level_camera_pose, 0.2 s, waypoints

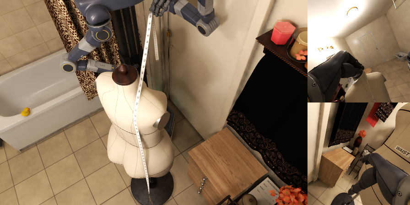R -120 1217 893, 38 92 -11, 63 -35 -69, 96, tips 15 -12 123, 21 106 124, 4 106 125, -13 107 122, -28 104 102. L -35 549 826, -63 75 -21, 59 64 49, 0, tips 14 -44 125, 25 -50 126, 4 -46 125, -12 -47 122, -28 -49 109. Camera 2209, -5 82 57, 100 7 0
R470804473538592489563465431096t500500500i500500500m500500500r500500500l500500500 L491637456437575479559564549000t500500500i500500500m500500500r500500500l500500500

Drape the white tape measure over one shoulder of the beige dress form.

L492648464435575486565564540000t504475489i495514494m501506497r500499500
